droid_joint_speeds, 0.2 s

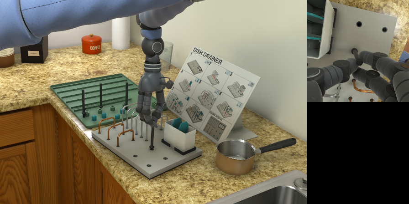R joints 120 53 -138 119 -72 7 -25, 599 -423 139, -12 -12 -98, -99 11 11, 0, tips 0 -11 176, 15 11 178, -15 2 175. Torso joints 844. Base. Camera -488 -1189 839, 74 52 -43, 59 -81 4

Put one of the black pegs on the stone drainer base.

[-0.16, 0.06, 0.17, -0.03, -0.09, -0.07, -0.02, 1.00, 0.000, 0.000, 0.000, 0.000, 0.000, 0.000, 0.000, 0.000, 0.000, 0.000, 0.000, 0.000, 0.00]
